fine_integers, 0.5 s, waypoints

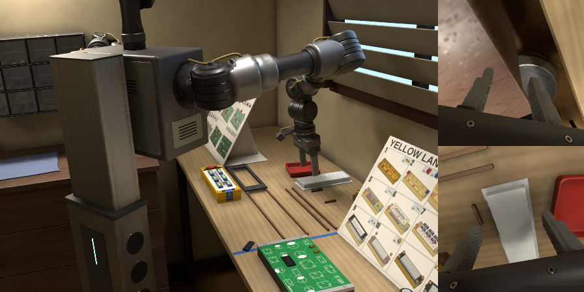R 511 -296 836, 10 -7 -99, 60 80 0, 80. L 369 303 880, 0 0 -100, 21 -98 0, 47. Base. Camera -785 -954 1415, 74 60 -32, 61 -79 -6
51109,-29625,83563,9540,28704,-546,7984,36945,30332,88043,-31229,-3271,1,4690,0,0,0

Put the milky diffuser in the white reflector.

51051,-29570,79172,9577,28679,-531,7984,36914,30339,88051,-31227,-3269,-5,4690,12,0,5
